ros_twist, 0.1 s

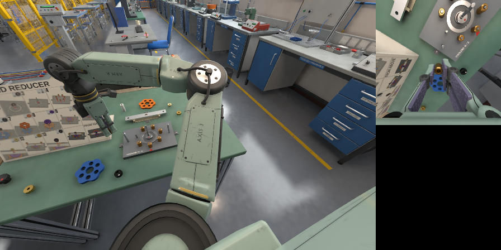R 676 130 134, 0 1 -100, -88 -48 -1, 16. Base. Camera 230 -30 521, 64 -26 -72, -38 -93 0

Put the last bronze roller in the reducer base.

twist: {linear: {x: 0.051, y: -0.228, z: -0.037}, angular: {x: 0.02, y: 0.01, z: -0.12}}
gripper: {position: 0.009}
cmd_vel: {linear: {x: 0.000, y: 0.000}, angular: {z: 0.00}}
